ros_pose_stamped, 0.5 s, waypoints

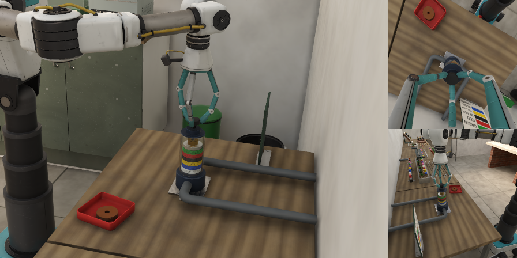R 603 -89 207, 0 0 -100, -1 100 0, 27, tips 0 -20 199, 17 10 199, -18 10 199. Base. Camera 918 -1272 739, -23 88 -41, 96 28 5
pose: {position: {x: 0.6025, y: -0.0887, z: 0.2068}, orientation: {x: -0.006, y: 1.000, z: 0.001, w: 0.002}}
gripper: {position: 0.0274}
thumb: {thumb_x: 0.0000, thumb_y: -0.0204, thumb_z: 0.1991}
index: {index_x: 0.0168, index_y: 0.0100, index_z: 0.1992}
middle: {middle_x: -0.0176, middle_y: 0.0103, middle_z: 0.1988}
base: {forward: 0.0000, left: 0.0000, turn_left: 0.000}

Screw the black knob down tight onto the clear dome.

pose: {position: {x: 0.6032, y: -0.0889, z: 0.2065}, orientation: {x: 0.225, y: 0.974, z: 0.001, w: 0.002}}
gripper: {position: 0.0126}
thumb: {thumb_x: 0.0000, thumb_y: -0.0033, thumb_z: 0.1941}
index: {index_x: -0.0039, index_y: -0.0018, index_z: 0.1914}
middle: {middle_x: 0.0004, middle_y: -0.0051, middle_z: 0.1909}
base: {forward: 0.0002, left: -0.0002, turn_left: 0.000}
